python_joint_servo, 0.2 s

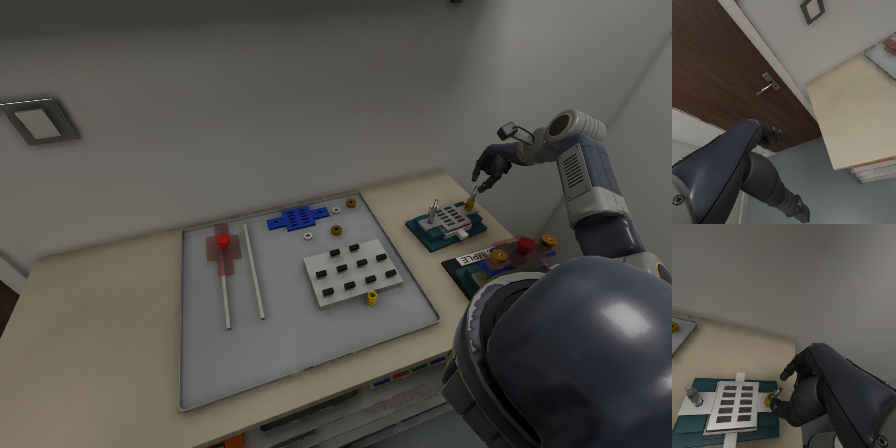R joints 88 72 -55 51 76 -69 -11, 416 -700 143, 15 21 -97, 84 -55 1, 16, tips 15 25 124, 15 69 126, 7 44 68, -10 41 60, -22 40 54. L joints 94 89 -44 98 93 -99 4, 368 450 347, 0 0 -100, -100 0 0, 96, tips 15 12 123, 21 -106 124, 4 -106 125, -13 -107 122, -28 -104 102. Torso joints 601. Base. Head -34 44. Camera 100 -47 606, 59 -41 -70, -57 -83 0
right.servo_j([1.543, 1.258, -0.965, 0.894, 1.318, -1.209, -0.186])
right.gripper.move(0.016)
right.move_thumb(0.015, 0.025, 0.124)
right.move_index(0.015, 0.069, 0.126)
right.move_middle(0.007, 0.044, 0.068)
right.move_ring(-0.010, 0.041, 0.060)
right.move_little(-0.022, 0.040, 0.054)
left.servo_j([1.636, 1.547, -0.760, 1.707, 1.615, -1.734, 0.075])
left.gripper.move(0.096)
left.move_thumb(0.015, 0.012, 0.123)
left.move_index(0.021, -0.106, 0.124)
left.move_middle(0.004, -0.106, 0.125)
left.move_ring(-0.013, -0.107, 0.122)
left.move_little(-0.028, -0.104, 0.102)
torso.move(0.601)
base.move(0.000, 0.000, 0.000)
head.move(-0.601, 0.768)

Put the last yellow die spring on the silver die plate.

right.servo_j([1.570, 1.283, -0.977, 0.966, 1.385, -1.278, -0.245])
right.gripper.move(0.020)
right.move_thumb(0.015, 0.023, 0.124)
right.move_index(0.015, 0.071, 0.126)
right.move_middle(0.007, 0.044, 0.072)
right.move_ring(-0.010, 0.041, 0.062)
right.move_little(-0.022, 0.040, 0.057)
left.servo_j([1.635, 1.550, -0.759, 1.704, 1.617, -1.735, 0.075])
torso.move(0.599)
